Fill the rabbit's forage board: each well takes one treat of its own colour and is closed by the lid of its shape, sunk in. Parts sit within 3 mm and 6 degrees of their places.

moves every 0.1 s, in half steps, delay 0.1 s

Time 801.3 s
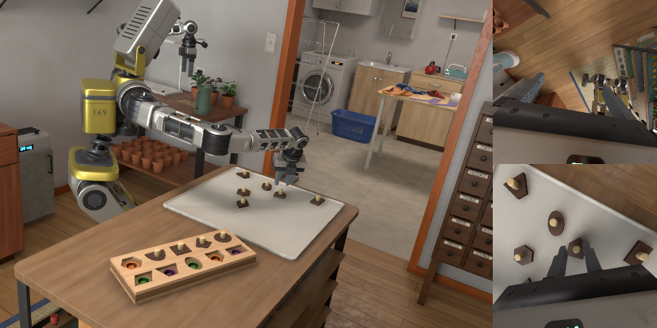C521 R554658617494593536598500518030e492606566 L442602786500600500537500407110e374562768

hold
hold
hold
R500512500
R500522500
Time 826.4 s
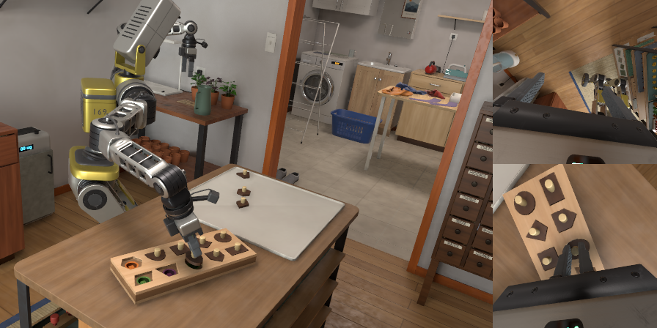C521 R489655485534593517545500411014e420600528 L442602786500600500537500407110e374562769

R501514498
R501516498
R500516500
R500516500
R500518500
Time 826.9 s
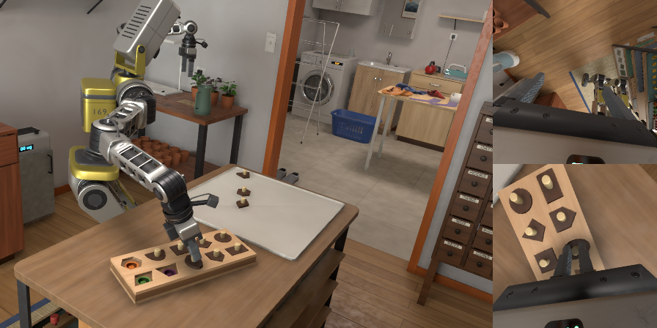C521 R489658485534593517545500411014e420601528 L442602786500600500537500407110e374562769

R501510498
hold
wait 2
R500506500
R500502500
R500496500
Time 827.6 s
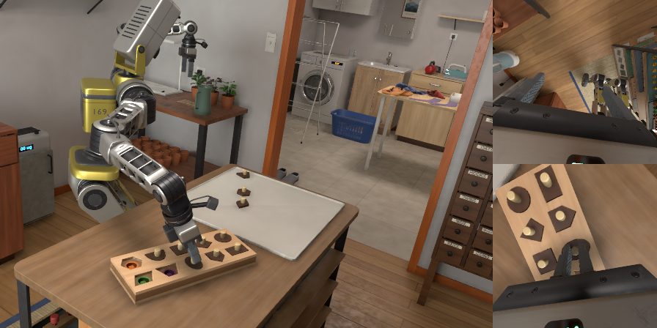C521 R489659485534592517545500411014e421601528 L442602786500600500537500407110e374562769

R500490500
R500484500
R500482500
R500486500
R500490500
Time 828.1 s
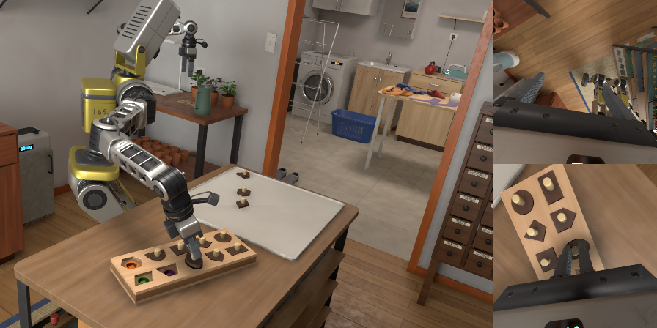C521 R489656485534593517545500411014e420600528 L442602786500600500537500407110e374562769

R500494500
hold
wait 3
R500504500
R500508500
R500512500
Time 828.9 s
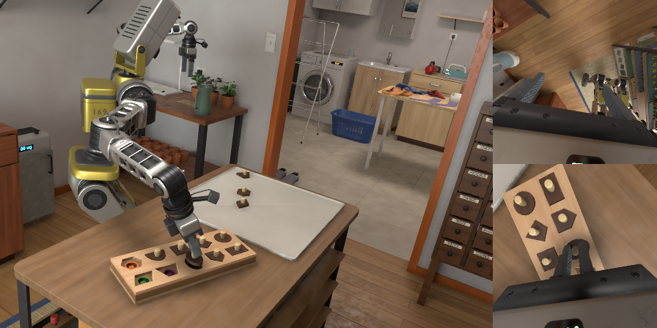C521 R489655485534593517545500410014e420600528 L442602786500600500537500407110e374562769

R502514501
R502516501
R500516500
R500512500
R500508500
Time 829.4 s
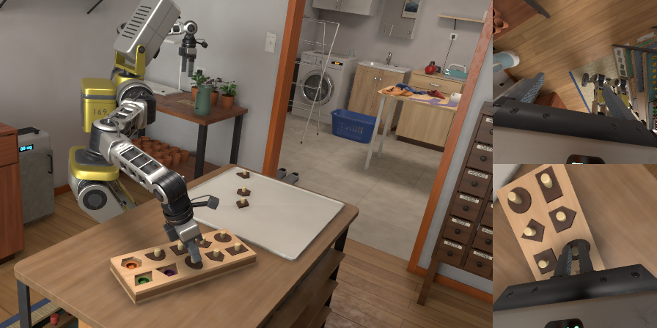C521 R489659485534593517545500411014e420601528 L442602786500600500537500407110e374562769

R500508500
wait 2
R500506500
R500502500
R500496500
R500488500
R500484500
